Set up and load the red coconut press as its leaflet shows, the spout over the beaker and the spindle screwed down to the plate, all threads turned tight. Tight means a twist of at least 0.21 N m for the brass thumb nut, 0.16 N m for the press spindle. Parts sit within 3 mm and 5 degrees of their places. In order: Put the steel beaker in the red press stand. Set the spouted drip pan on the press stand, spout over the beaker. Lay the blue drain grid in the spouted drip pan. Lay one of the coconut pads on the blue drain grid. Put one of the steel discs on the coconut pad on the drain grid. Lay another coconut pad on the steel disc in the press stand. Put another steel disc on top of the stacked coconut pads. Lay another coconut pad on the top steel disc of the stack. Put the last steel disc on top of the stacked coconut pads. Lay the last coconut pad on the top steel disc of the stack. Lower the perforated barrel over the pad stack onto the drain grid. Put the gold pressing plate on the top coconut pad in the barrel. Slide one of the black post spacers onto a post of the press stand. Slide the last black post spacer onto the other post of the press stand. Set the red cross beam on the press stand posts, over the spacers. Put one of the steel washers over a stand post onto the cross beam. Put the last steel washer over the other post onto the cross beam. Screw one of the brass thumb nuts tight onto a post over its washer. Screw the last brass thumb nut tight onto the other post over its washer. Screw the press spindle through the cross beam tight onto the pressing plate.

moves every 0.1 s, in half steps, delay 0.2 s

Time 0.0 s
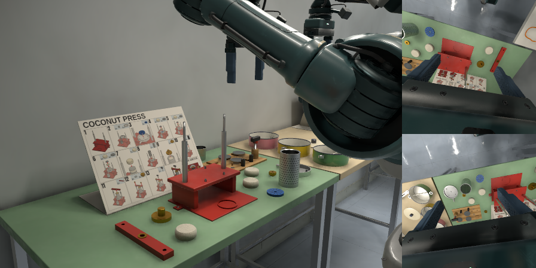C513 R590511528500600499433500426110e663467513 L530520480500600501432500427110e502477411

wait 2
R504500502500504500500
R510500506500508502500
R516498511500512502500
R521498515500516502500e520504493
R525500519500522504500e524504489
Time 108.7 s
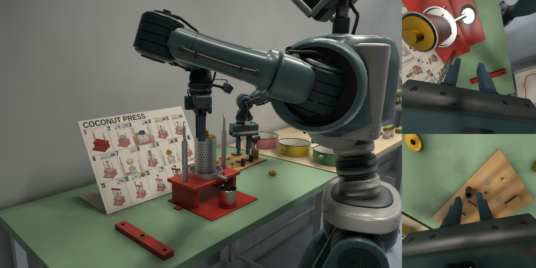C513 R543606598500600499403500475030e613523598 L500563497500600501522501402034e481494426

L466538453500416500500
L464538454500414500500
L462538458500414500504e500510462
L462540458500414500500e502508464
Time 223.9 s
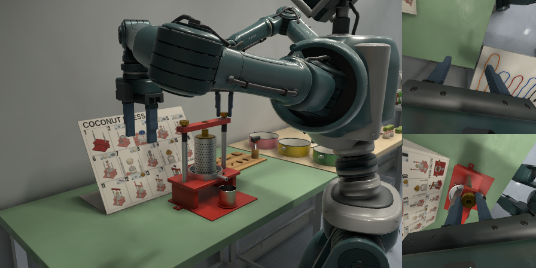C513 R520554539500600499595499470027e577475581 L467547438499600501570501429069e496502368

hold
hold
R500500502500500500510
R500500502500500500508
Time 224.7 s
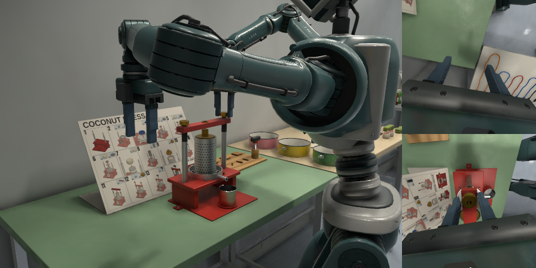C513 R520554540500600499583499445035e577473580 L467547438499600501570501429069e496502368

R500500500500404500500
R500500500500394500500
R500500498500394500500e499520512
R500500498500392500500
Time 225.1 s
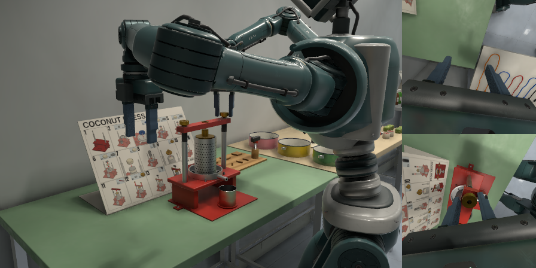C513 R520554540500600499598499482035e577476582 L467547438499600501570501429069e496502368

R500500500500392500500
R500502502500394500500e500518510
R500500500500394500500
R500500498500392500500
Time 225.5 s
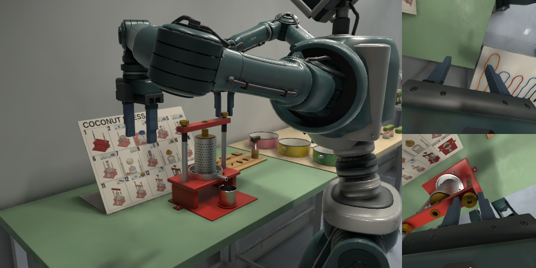C513 R520554540501600499582500558035e577481585 L467547438499600501570501429069e496503368

R500500500500394500500
R500500500500394500500e498516508
R500500500500394500500
R500500500500394500500
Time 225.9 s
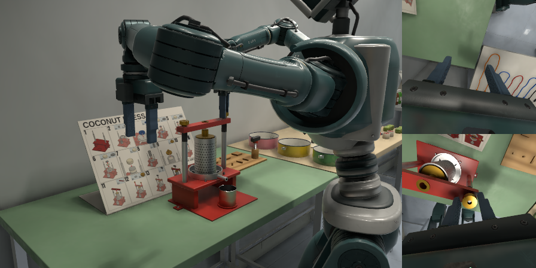C513 R520554540500600499517501599035e576485587 L467547438499600501570501429069e496503368

R500502500500394500500e500516506
R500500500500394500500
R500500500500392500500
R500500500500392500500e498512504
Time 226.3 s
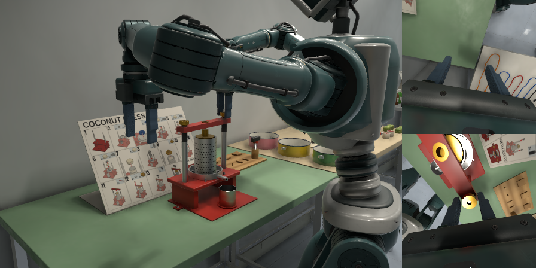C513 R520554540500600499443501582035e576489589 L467547438499600501570501429069e496502368

R500500500500394500500
R500500500500394498500
R500500500500394498500
R498500500500394500500e498510502
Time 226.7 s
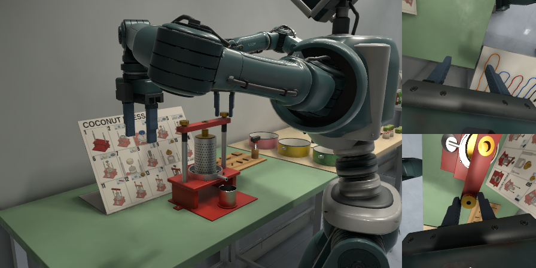C513 R520554540500600499402500517035e576492590 L467547438499600501570501429069e496502368

R500500500500392500500
R500500498500394500500
R500500498500394500500e498512504
R500500500500394500500
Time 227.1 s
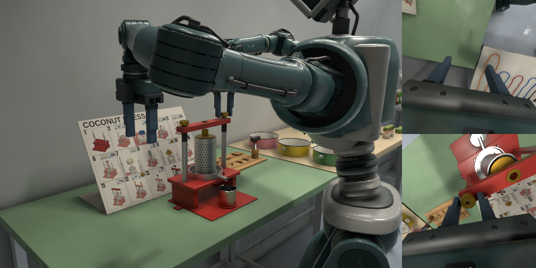C513 R520554540500600499418500443035e575495590 L467547438499600501570501429069e496503368

R500500500500394500496
R500502500500394500500e500508502
R500502500500418500500
R500500500500458500500
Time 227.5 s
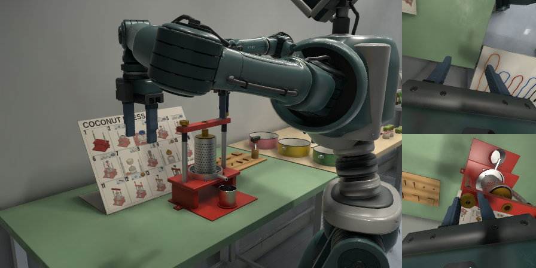C513 R520554539500600499483499402031e574498591 L467547438499600501570501429069e496502368

R500500500500488498500
hold
R500500500500500500487
hold
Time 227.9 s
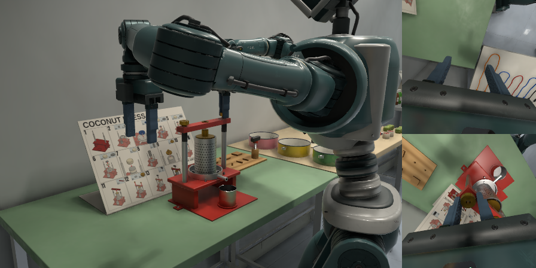C513 R520554540500600499520499402031e574499591 L467547438499600501570501429069e496503368

hold
hold
hold
hold
hold
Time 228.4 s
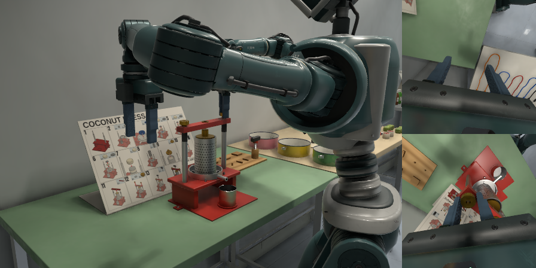C513 R520554540500600499521499402031e574499591 L467547438499600501570501429069e496502368

hold
R500500498500524500500
R500500498500566500500
R500500498500596500500
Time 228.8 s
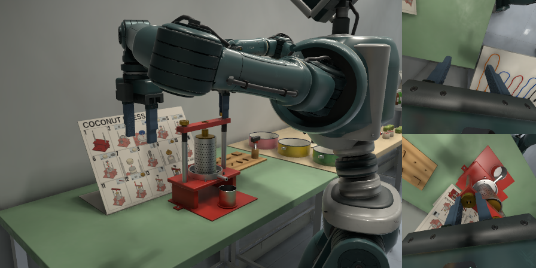C513 R519554540500600499520499402027e574498591 L467547438499600501570501429069e496503368

R500500498500606500500e502484496
R500500498500608500500
R500500496500608500500
R500500496500606500500e500486496
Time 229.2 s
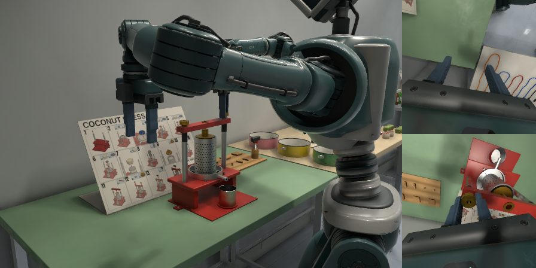C513 R519554540500600499462499408027e575497591 L467547438499600500570501429069e496503368

R500500496500608500500
R500500496500608500500
R500500496500608500500e500484494
R498500496500608500500
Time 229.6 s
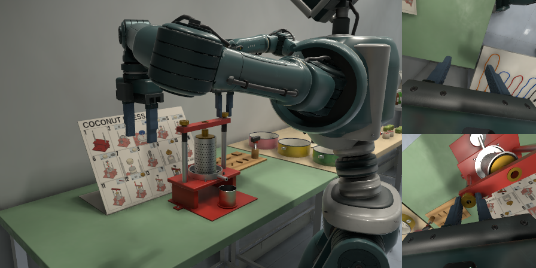C513 R520554540500600499408500461027e575494590 L467547438499600501570501429069e496502368

R498500496500608500500
R498500496500608502500e500484494
R498500496500608502500
R496500496500608502500
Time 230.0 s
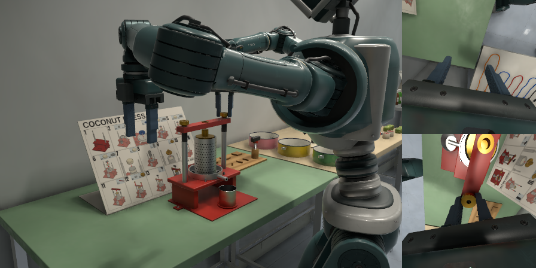C513 R520555540501600500408501538027e575492589 L467547438499600501570501429069e496503368

R496500496500608502500e500480492
R496500498500608502500
R496500498500608502500
R496500498500610502500e500480490
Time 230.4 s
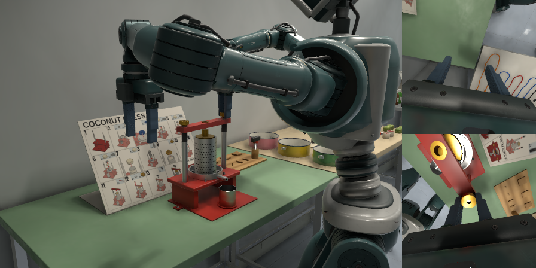C513 R520555540501600499462501592027e576488588 L467547438499600500570501429069e496502368

R496500498500608502500
R496500500500608502500
R496500500500608500500e501478488
R496500500500610500500
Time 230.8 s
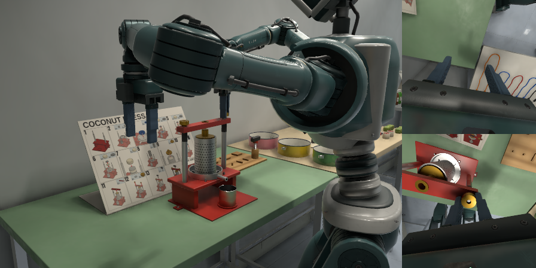C513 R520555540501600499538501592027e576484587 L467547438499600501570501429069e496502368

R496500502502608500500
R496500502502608500500
R498500502502608500500e503474486
R498500502500608500500
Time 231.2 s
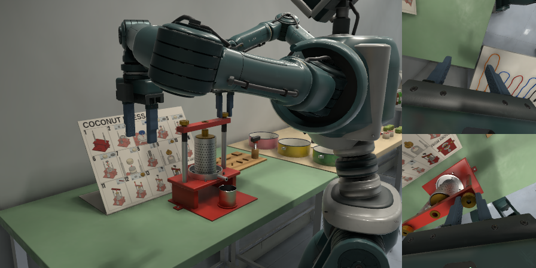C513 R520555539501600499592500539027e577480585 L467547438499600501570501429069e496503368

R498500502500608500500
R500500502502584500500
R500500502502542500500
hold
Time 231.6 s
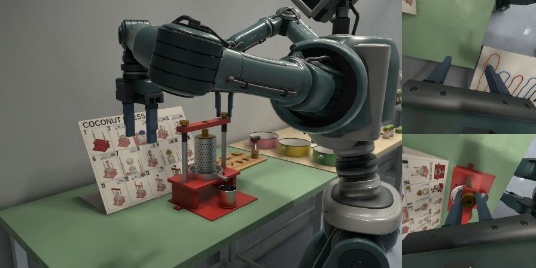C513 R520555539500600499592499461027e577475582 L467547438499600501570501429069e496503368

hold
R500500502500500500510
R500500502500500500508
hold
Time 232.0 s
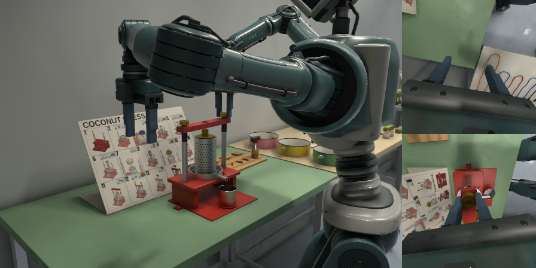C513 R520555539501600499583499445027e577474581 L467547438499600501570501429069e496503368

hold
R500498500500492500500
R500498500500456500500e500504502
R500500500500416500500
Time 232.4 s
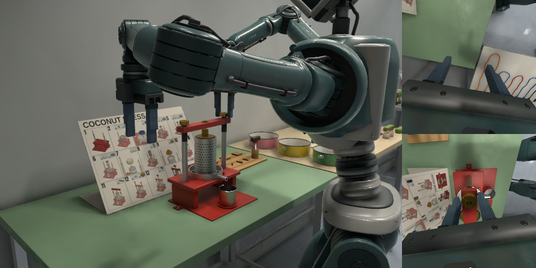C513 R520555540501600499583499445035e577474581 L467547438499600501570501429069e496503368

R500502498500396500500
R500502498500394500500
R500500500500394500500
R500500500500392500500e500518510
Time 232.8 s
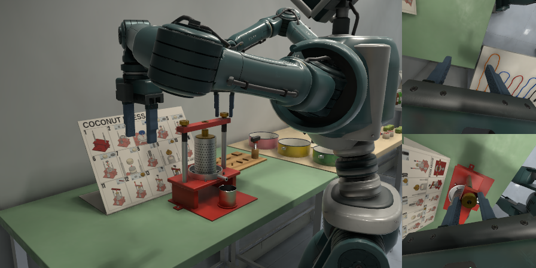C513 R520555539501600499600499492035e577477583 L467547438499600501570501429069e496503368

R500500500500392500500
R500500500500394500500
R500500500500394500500
R500500500500394500500e498516508
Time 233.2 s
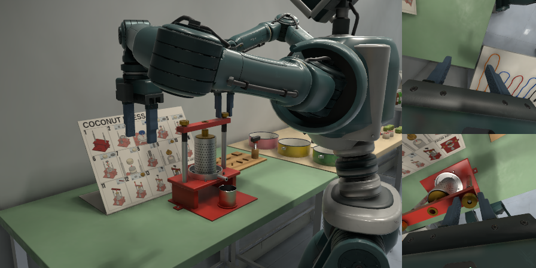C513 R520555539500600499576500565035e577482585 L467547438499600501570501429069e496503368

R500500500500394500500
R500500500500394500500
R500502500500394500500e498516506
R500502500500394500500
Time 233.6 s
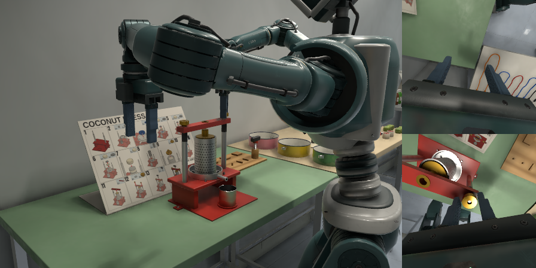C513 R520554540500600499508501600035e576486587 L467547438499600501570501429069e496502368

R500500500500394500500
R500500500500394500500
R500500500500394498500e496510502
R500500500500394500500
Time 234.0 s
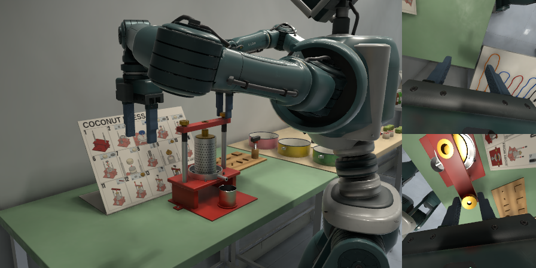C513 R520555540500600499435501576035e576490589 L467547438499600501570501429069e496502368

R500500500500392500500
R500500500500394500500
R500500500500394500500e498508502
R500500500500394500496
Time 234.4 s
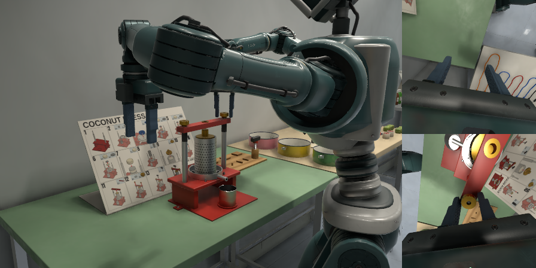C513 R520555540500600499400500507035e575493590 L467547438499600501570501429069e496503368

R500500498500392500500
R500500500500400500500
R500500500500438500500
R500500500500476500500
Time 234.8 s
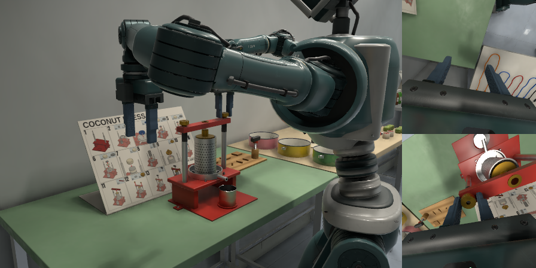C513 R520555539500600499424499435031e575496591 L467547438499600501570501429069e496502368

hold
R500500500500500500487
hold
hold
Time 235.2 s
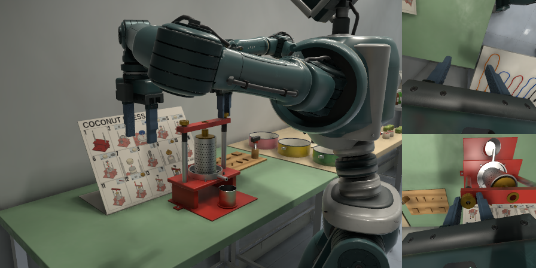C513 R520555540500600499445499416031e575497591 L467547438499600501570501429069e496502368

R498500498
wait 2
R498500498500544500500e500488496
R498500498500588500500
R498500498500606500500
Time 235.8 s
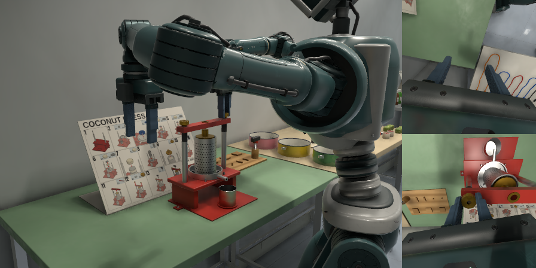C513 R520555540500600499443499418027e575497591 L467547438499600501570501429069e496502368

R498500498500608500500e500484496
R498500498500608500500
R498500498500608500500
R498500498500608500500e500484494
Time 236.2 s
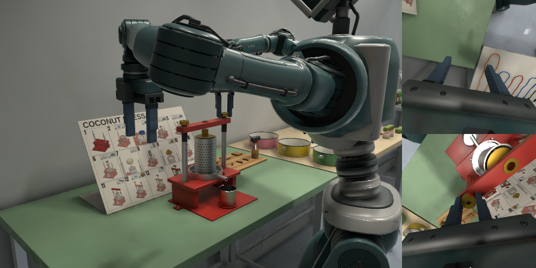C513 R520555540500600499402500480027e575494590 L467547438499600501570501429069e496502368

R498500498500608500500
R498500498500608500500
R498500498500608500500e502482494
R498500498500610500500
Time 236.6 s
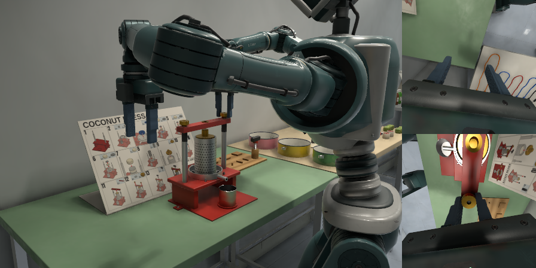C513 R520555540500600499416501555027e576491589 L467547438499600501570501429069e496502368

R498500498500608500500
R498500498500608500500e502480492
R498500498500604500500
R498500498500580500500
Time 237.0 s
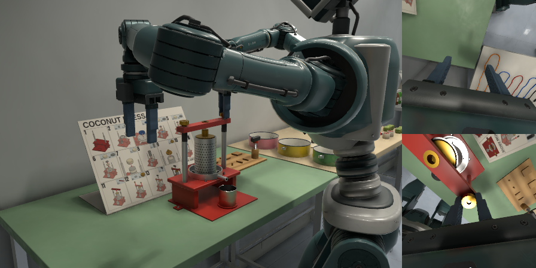C513 R520555540501600499479501598027e576488588 L467547438499600501570501429069e496503368

R498500498500554500500
R498500498500540500500
R498500498500536500500
R498500498500536500500
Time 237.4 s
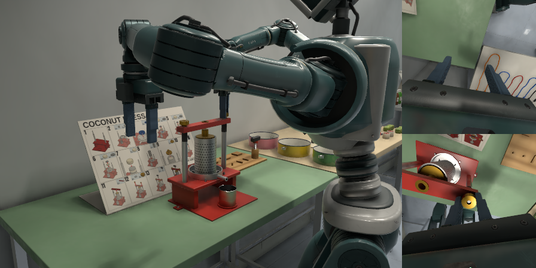C513 R520555540501600499530501595027e576485587 L467547438499600501570501429069e496503368

R498500498500542500500
R498500498500566500500e500482492
R498500498500588500500
R500500500500488500500
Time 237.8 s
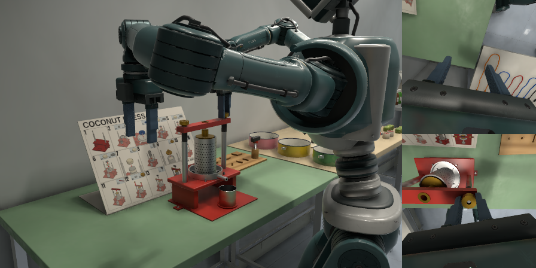C513 R520555540501600499557501582027e576485587 L467547438499600501570501429069e496503368

R500500500500450500500
hold
hold
hold
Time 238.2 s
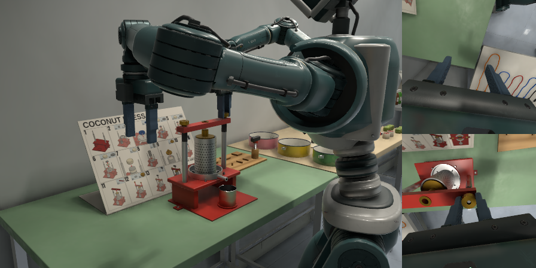C513 R520555540501600499559500580027e576484586 L467547438499600501570501429069e496503368

R500500500500526500500
R500500500500548500500
R500500500500538500500
hold
hold
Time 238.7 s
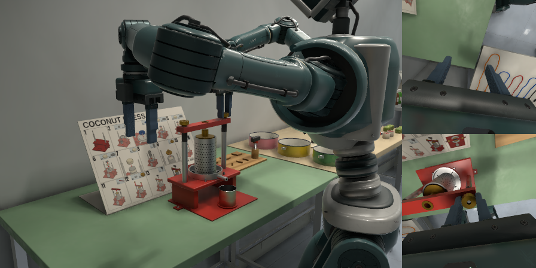C513 R520555540501600499572500569027e577483586 L467547438499600501570501429069e496503368

R500500500500514500500
R500500500500524500500
R500500500500518500500
hold
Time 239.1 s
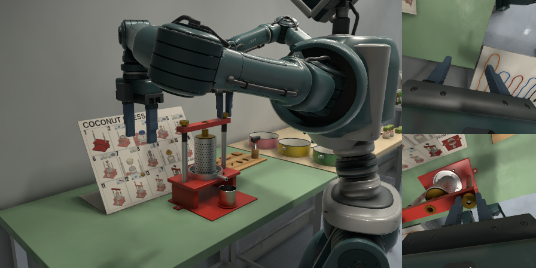C513 R520555540501600499579500562026e577483586 L467547438499600501570501429069e496503368

hold
R500500500500512500500
R500500500500524500500
R500500500500518500500
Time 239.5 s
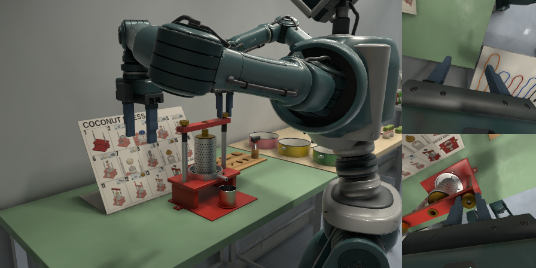C513 R520555540501600499584500555026e577483586 L467547438499600501570501429069e496503368

hold
hold
R500500500500508500500
R500500500500514500500
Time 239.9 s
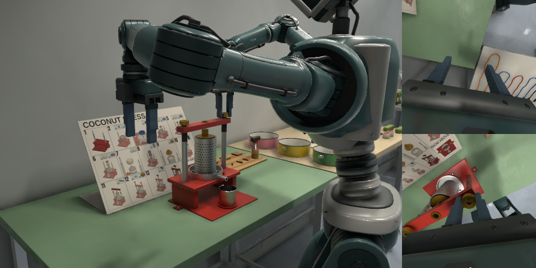C513 R520555540500600499589500545025e577482586 L467547438499600501570501429069e496503368

R500500500500512500500
hold
hold
R500500500500506500500e498492494
